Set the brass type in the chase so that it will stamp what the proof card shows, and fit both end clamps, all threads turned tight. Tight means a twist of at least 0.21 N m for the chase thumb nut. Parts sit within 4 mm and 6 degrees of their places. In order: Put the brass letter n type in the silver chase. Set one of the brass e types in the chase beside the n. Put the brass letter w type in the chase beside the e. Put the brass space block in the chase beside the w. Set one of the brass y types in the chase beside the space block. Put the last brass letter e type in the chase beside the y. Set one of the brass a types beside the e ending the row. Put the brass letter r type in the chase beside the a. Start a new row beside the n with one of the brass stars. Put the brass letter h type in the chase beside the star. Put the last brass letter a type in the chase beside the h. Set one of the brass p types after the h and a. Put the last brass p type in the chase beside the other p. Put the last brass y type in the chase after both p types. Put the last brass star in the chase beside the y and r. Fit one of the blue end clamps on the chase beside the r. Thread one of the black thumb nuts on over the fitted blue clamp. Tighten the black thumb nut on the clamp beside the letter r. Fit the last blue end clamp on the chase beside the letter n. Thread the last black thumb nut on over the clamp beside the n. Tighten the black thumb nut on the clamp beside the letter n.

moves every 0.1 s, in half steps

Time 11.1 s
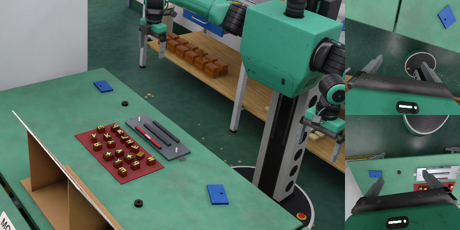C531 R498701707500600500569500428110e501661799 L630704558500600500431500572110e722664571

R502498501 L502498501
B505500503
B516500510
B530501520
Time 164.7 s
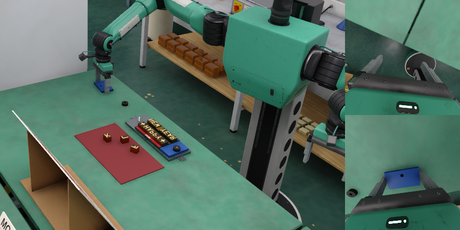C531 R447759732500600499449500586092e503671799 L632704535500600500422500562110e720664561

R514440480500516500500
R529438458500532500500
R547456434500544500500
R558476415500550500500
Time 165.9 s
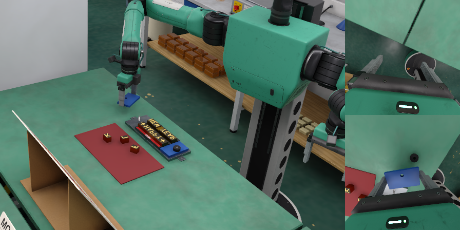C531 R480746682500600500545500589092e479675774 L632704535500600500422500562110e720664561

R560498416499554497500e442504402
R553500426500550500500
R540504444500542500500
R528508465498532499500
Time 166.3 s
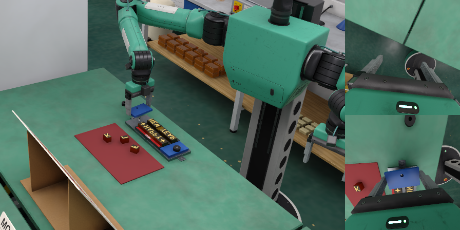C531 R491747666500600500574500567092e469676755 L632704535500600500422500562110e720664561

R513506482498518499500
R504504495
hold
R501500503
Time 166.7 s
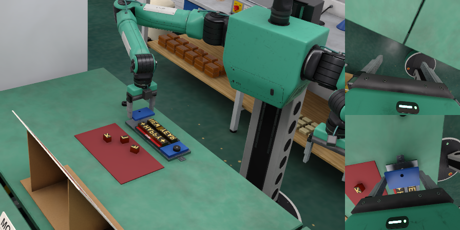C531 R492748663500600500579500561092e468677752 L632704535500600500422500562110e720664561

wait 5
R501500503
hold
hold
hold
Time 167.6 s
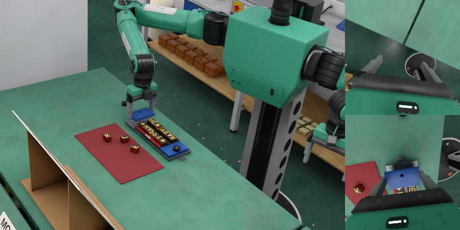C531 R492749663500600500579500561092e468677752 L632704535500600500422500562110e720664561

R500502504
R500508504
hold
R501502503
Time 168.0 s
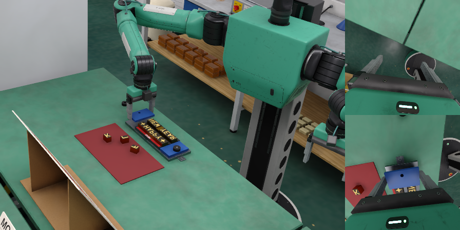C531 R492750664500600500579500561092e468677752 L632704535500600500422500562110e720664561

hold
hold
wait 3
R500502500
R499506497
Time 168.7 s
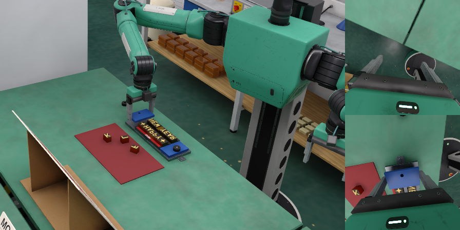C531 R492751664500600500579500561092e468677752 L632704535500600500422500562110e720664561

R501506498
R502504501
R502504501
R502506501
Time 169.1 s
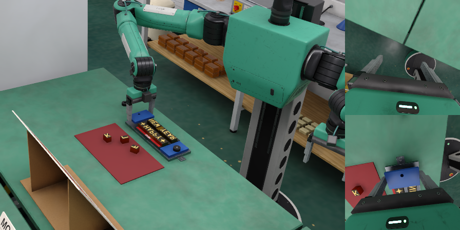C531 R492751663500600500579500561092e468678752 L632704535500600500422500562110e720664561

R502508501500502500500
hold
hold
R501504503
R500502504
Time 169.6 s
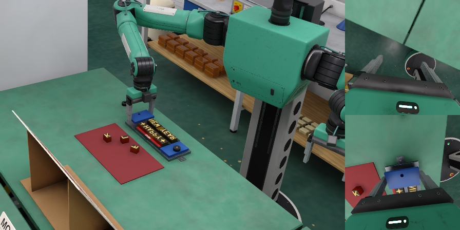C531 R492751663500600500580500561092e468678751 L632704535500600500422500562110e720664561

R498502504
R499502502
R500502500
R501502498
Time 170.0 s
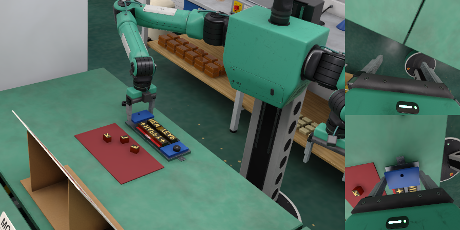C531 R492751663500600500580500561092e468678752 L632704535500600500422500562110e720664561

hold
R504502500
hold
R505502503
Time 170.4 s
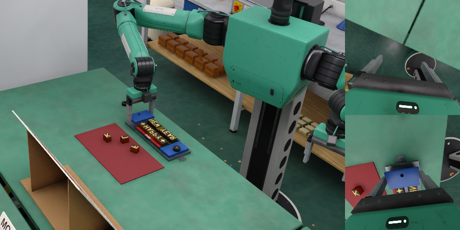C531 R492751663500600500580500560092e468678751 L632704535500600500422500562110e720664561

R505502504
R504502506
R500500504
R498498504
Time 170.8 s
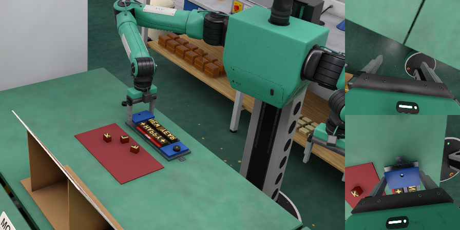C531 R493752664500600500580500561092e468678752 L632704535500600500422500562110e720664561

hold
R496498503
R497500501
R499502502
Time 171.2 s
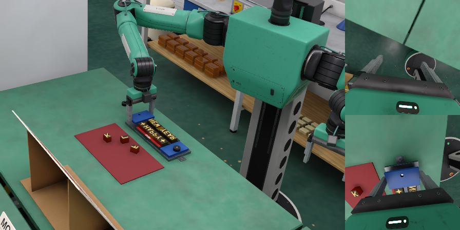C531 R492752663500600500580500561092e468678752 L632704535500600500422500562110e720664561

R499502502
hold
hold
R499506502
R498512504
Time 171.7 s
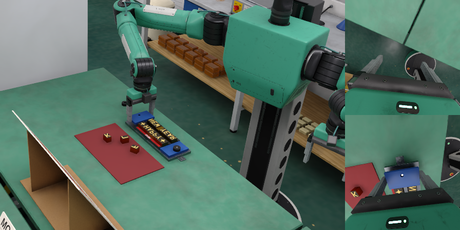C531 R492753663500600500580500561092e468678752 L632704535500600500422500562110e720664561

R498514504
R498514504
R499514502
R499510502
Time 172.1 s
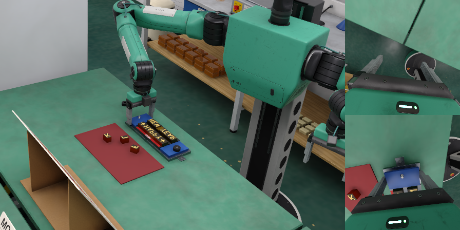C531 R492756663500600500580500561092e468679751 L632704535500600500422500562110e720664561

R499504502
R499502502500500500510
hold
hold
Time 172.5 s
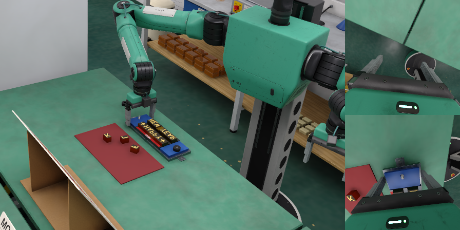C531 R492757663500600500580500561102e468679751 L632704535500600500422500562110e720664561

hold
R501496503
R501470503
R500446504499494502500
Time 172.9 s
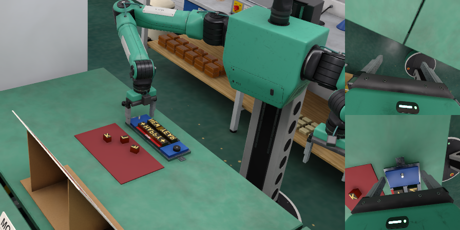C531 R492753664500600500579500561102e468679751 L632704535500600500422500562110e720664561

R494452513499468502500
R488474525500438500460e510486529
R480490542500416500460e519488544
R474496554500404500460e527492559
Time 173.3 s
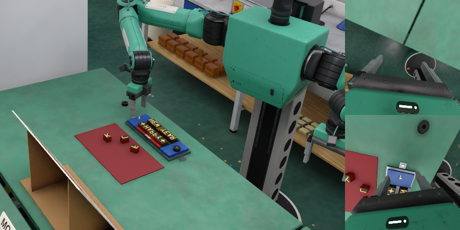C531 R489748670500600500541500591062e471676759 L632704535500600500422500562110e720664561

R472498560500402500472e532494564
R472498560500400500500
R473498558499398502500
R473498558499400502500
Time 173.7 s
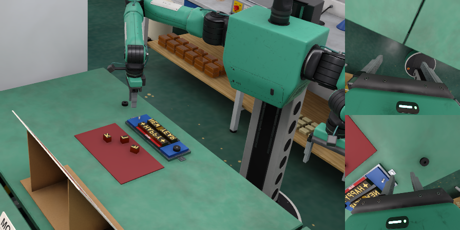C531 R483748683500600499467501595044e478675773 L632704535500600500422500562110e720664561

R473498558500400500500
R473504558502398501500
R474520554499398502500
R477534549499402502500e526500530
